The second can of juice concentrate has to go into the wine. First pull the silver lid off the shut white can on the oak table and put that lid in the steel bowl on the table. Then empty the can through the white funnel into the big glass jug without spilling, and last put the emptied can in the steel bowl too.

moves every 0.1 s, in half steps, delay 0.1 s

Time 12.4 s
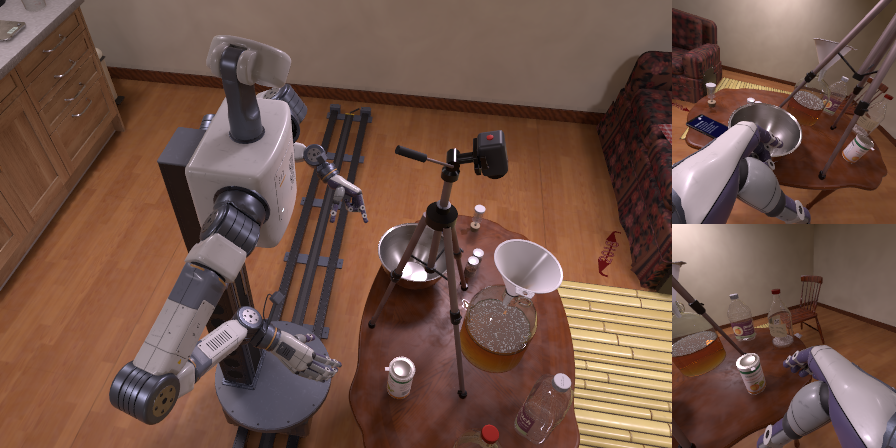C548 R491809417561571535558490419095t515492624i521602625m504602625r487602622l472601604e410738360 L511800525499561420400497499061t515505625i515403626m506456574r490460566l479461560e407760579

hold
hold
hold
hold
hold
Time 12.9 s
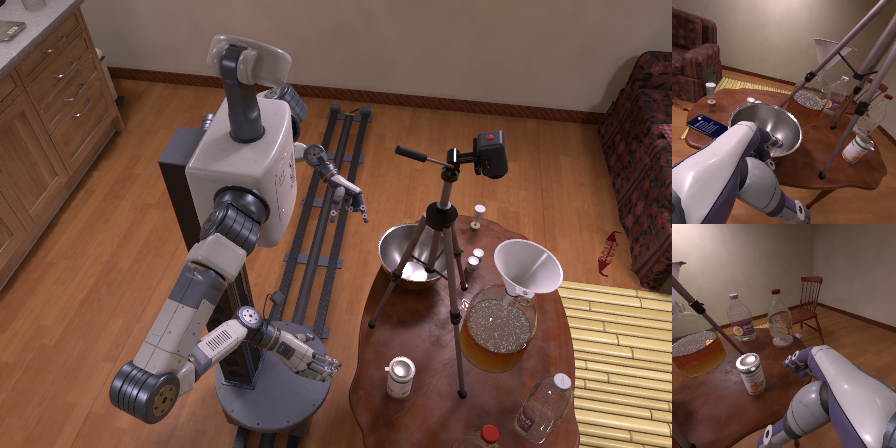C548 R491809417561571535558490419095t515492624i521602625m504602625r487602622l472601604e410738360 L511800525499561420400497499061t515505625i515403626m506456574r490460566l479461560e407760579

hold
hold
R497500497503496497500 L499502492499504502500
R495500493508492494500 L499504483498508506500
R492498488514484491500 L501504469497514513500
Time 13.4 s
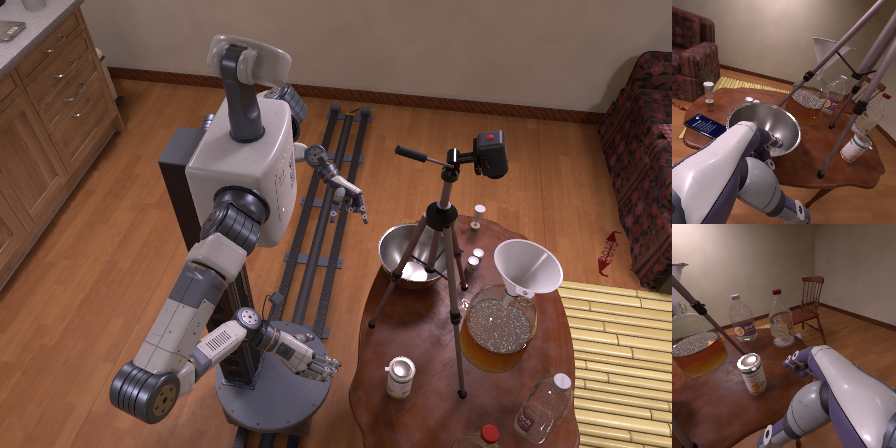C548 R490808417561570537560490420095t515492624i521602625m504602625r487602622l472601604e410737359 L511800523497560420400496501061t515505625i515403626m506456574r490460566l479461560e408761580

R492496482519476485500 L498506453494520519500
R489492477527466481500 L495508437493526526500
R487490470536458481500 L491506423494530532500
R488488465543452484500 L487504412497532534500
R491486462546446490500 L482502402498532536500e598570480
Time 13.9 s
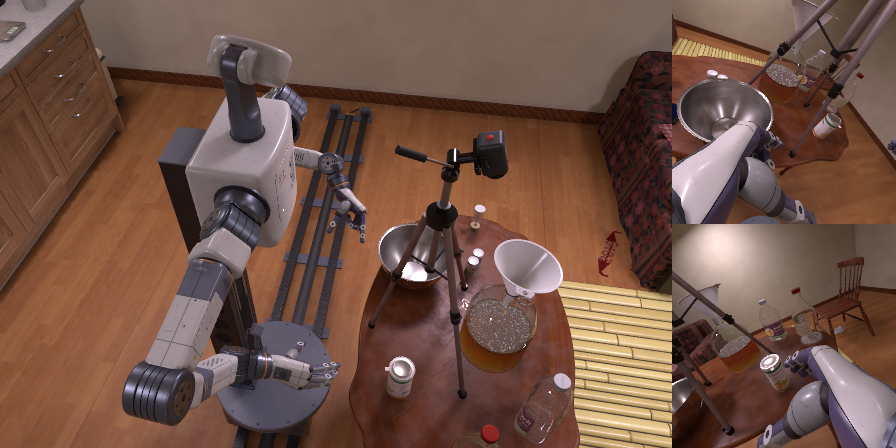C548 R487806412555548568579496439095t515492624i521602625m504602625r487602622l472601604e422722351 L508802508467551421406475523061t515505625i515403626m506456574r490460566l479461560e422771584

R495488461544444499500 L479496396502530534500e597570460
R500496460539444507500 L476488394506526532500e594564444
R510508458531446516500 L475482393512524526500e590558430
R523520459520452523500 L476478394514520520500e585552418
R540532461506464524500 L481476395518516513500e582542413
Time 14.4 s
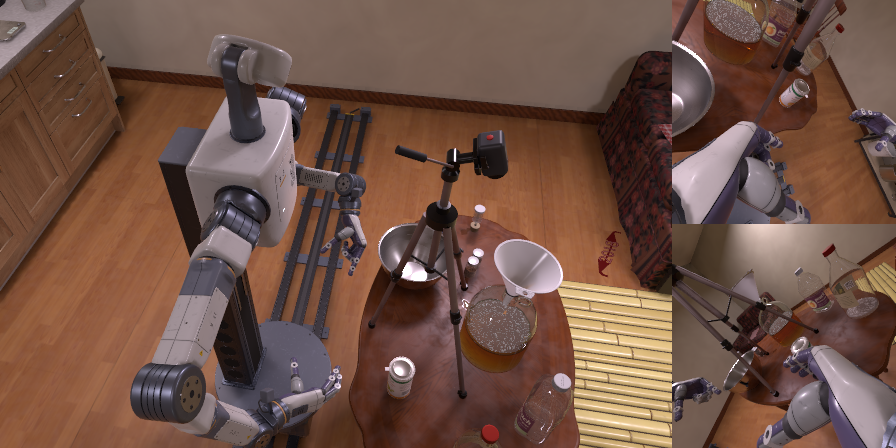C548 R486804403511521597598515486095t515492624i521602625m504602625r487602622l472601604e427718349 L501799481436541435425449542061t515505625i515403626m506456574r490460566l479461560e447788573

R559542464496476523500 L483474395520512504500e599532424
R576548474485492517500e514566512 L489472394519506493500e615518442
R588550484478506510500 L496476398518502486500e624506447
R592546498472520499500 L508482403514498478500e618494447
R589544511470532492500 L517484405508494470500e607486445
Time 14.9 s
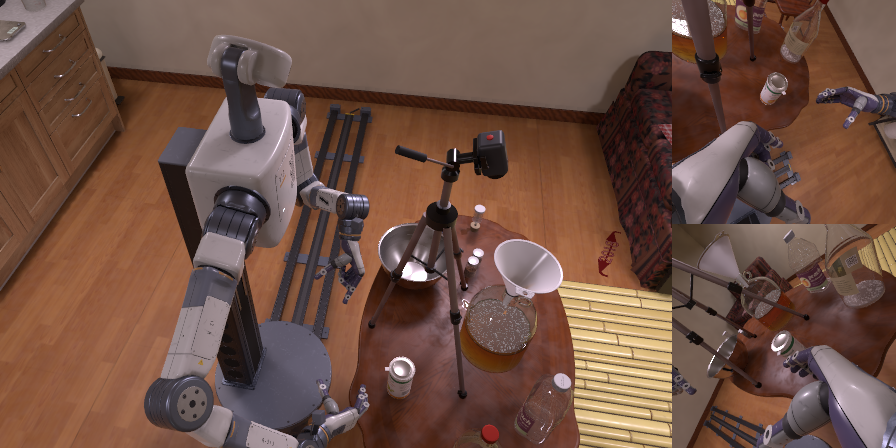C548 R505816395498530595596528493095t515492624i521602625m504602625r487602622l472601604e427736353 L498793453433553448426444537061t515505625i515403626m506456574r490460566l479461560e474795554

R576538519469542486500 L525490411499492462500e572488446
R564534524468550485500 L536496414492492458500e534494450
R546528527469552486500 L542500425484494457500e512496462
R531520525474552488500 L545502433480496456500e504498480
R515514516478548491500 L543506448481498462500
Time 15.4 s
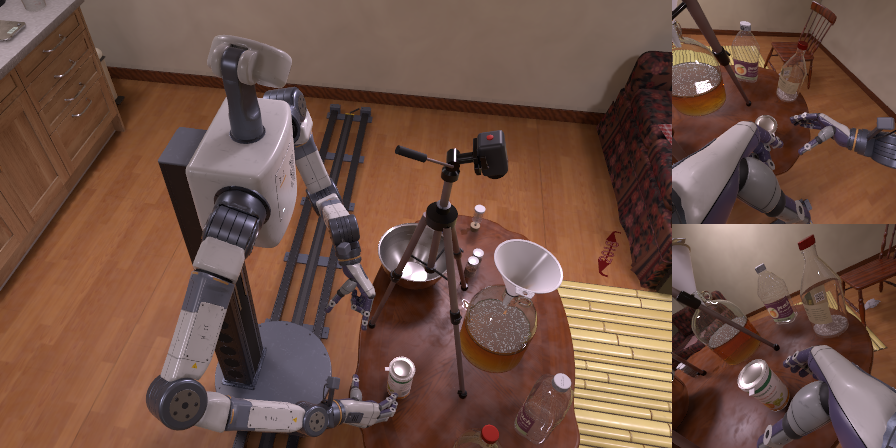C548 R524826400538551577586510451095t515492624i521602625m504602625r487602622l472601604e421751361 L508793431459570442409475534061t515505625i515403626m506456574r490460566l479461560e492793541

R503508508483540495500 L536506462481500470500
R499504504489528498500 L527506476486502480500
R499502504494518498500 L518506486491502486500
L509502492
R499502502498502499500
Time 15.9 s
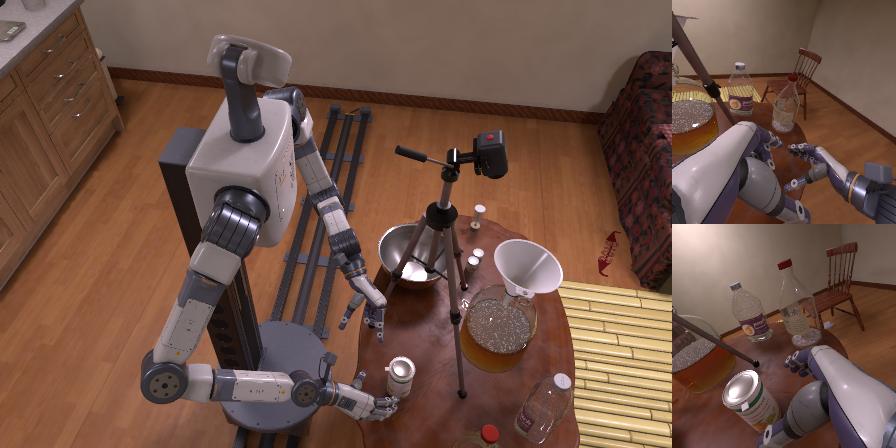C548 R526828401559557558570500428095t515492624i521602625m504602625r487602622l472601604e406769383 L516794422474570434407499536061t515505625i515403626m506456574r490460566l479461560e493792540

hold
hold
R506504505t500505500i500495500m500495500r500495500l500496502
R515512513
R527522521
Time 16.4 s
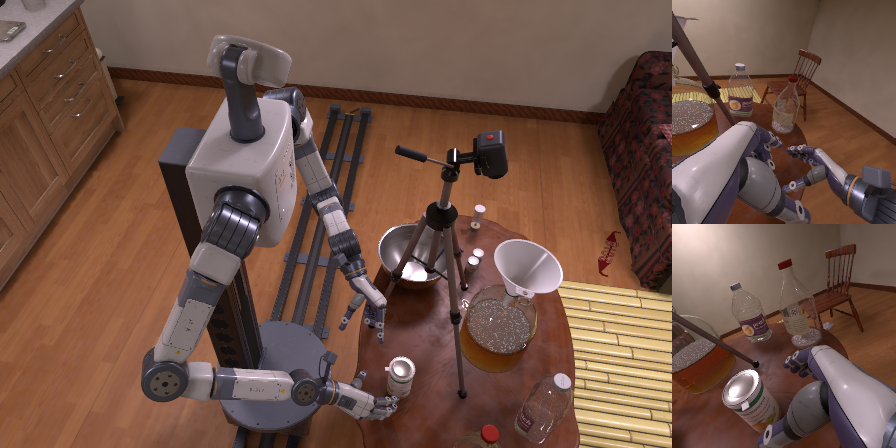C548 R527829402559557557570500428089t515495625i521598626m504599625r488599622l472599605e406770385 L516794422474570433407500536061t515505625i515403626m506456574r490460566l479461560e492792540

R536532529t500509501i500496501m500498500
R542536534t500501500i500499500
R545538537500500503500t500499500i500501500 L500500500498500499500
R541536536i500502499
R533530529
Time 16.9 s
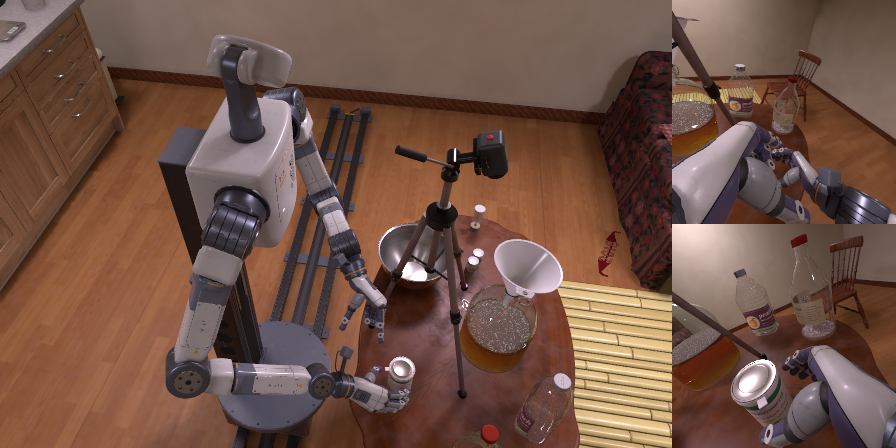C548 R537838410558557557570501428083t515499625i521596626m504596625r488597622l472597606e415780391 L516794422474570433407500536061t515505625i515403626m506456574r490460566l479461560e492793540

R526526525
R520518517t500504500i500494500m500495500r500495500l501498501
R514512512
R509508508i500494500m500495500r500495500l500497501
Rt500503500i500494500m500495500r500495500l500496502
